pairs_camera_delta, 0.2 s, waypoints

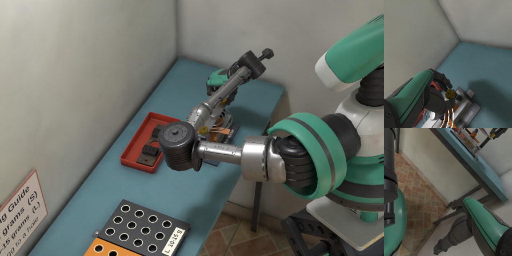R 466 98 1944, 0 71 70, -99 -12 12, 96, tips 15 -12 123, 21 106 124, 4 106 125, -12 107 122, -28 104 102. L 95 -90 1816, -1 71 70, 73 48 -48, 24, tips 15 -28 124, 23 -68 125, 6 -67 125, -10 -40 66, -21 -39 59. Base. Camera 2123, 0 -71 -70

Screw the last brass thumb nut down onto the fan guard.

R: position x=+1 y=+1 z=+0 rotation rx=+0.2 ry=+0.4 rz=+0.5 thumb thumb_x=+0 thumb_y=+0 thumb_z=+0 middle middle_x=+0 middle_y=+0 middle_z=+0 ring ring_x=+0 ring_y=+0 ring_z=+0 little little_x=+0 little_y=+0 little_z=+0 | L: position x=-1 y=+1 z=+0 rotation rx=-0.4 ry=+33.1 rz=+31.9 grip=-20 thumb thumb_x=+1 thumb_y=-15 thumb_z=-4 index index_x=-1 index_y=+9 index_z=-2 middle middle_x=+0 middle_y=+9 middle_z=-2 ring ring_x=+0 ring_y=+0 ring_z=-5 little little_x=+1 little_y=+0 little_z=-3 | base forward=+0 left=+0 turn_left=+0.0
